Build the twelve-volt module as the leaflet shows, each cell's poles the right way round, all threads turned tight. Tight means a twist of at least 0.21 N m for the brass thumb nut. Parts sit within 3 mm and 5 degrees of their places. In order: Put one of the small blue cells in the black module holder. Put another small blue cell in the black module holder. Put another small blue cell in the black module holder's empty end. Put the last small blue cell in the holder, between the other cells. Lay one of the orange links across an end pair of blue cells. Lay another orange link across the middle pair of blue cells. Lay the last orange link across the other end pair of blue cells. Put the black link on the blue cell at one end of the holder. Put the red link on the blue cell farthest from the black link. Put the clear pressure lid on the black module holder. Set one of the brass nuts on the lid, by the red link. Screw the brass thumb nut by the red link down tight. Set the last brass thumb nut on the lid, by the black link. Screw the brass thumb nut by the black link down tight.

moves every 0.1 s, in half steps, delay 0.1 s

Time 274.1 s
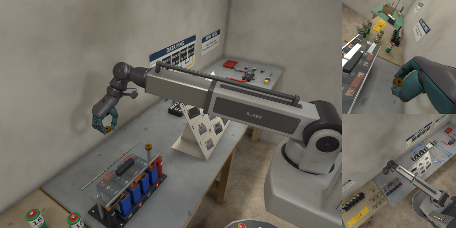C534 R437637418500600501428501431020t516531621i523565623m506567623r492529564l483531556e478590430

R504526329497452500500
R506526337497452500500
R507530353497452500500
R504538388497454500500
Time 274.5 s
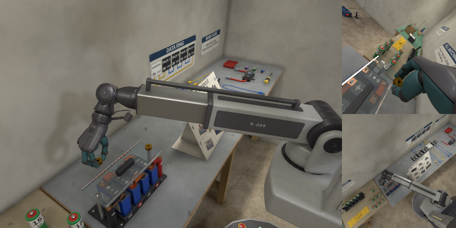C534 R438642382500600501457501410020t516531621i523565623m506567623r492529564l483531556e471595404

R501544439497460500500t500513496
R500536479497472500500
R500518497499486499500
Rt499510496i500497499m500493497
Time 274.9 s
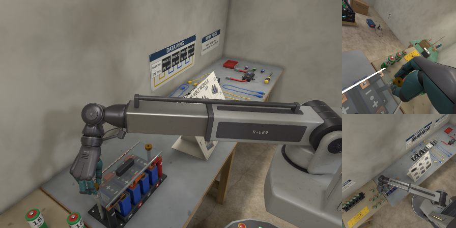C534 R439650369500600500482500402020t516531621i523565623m506567623r492529564l483531556e465601398

Rt499508497i500498499m500494498
hold
Rt501510497i499497500m500492498
Rt501514495i499495499m499490497
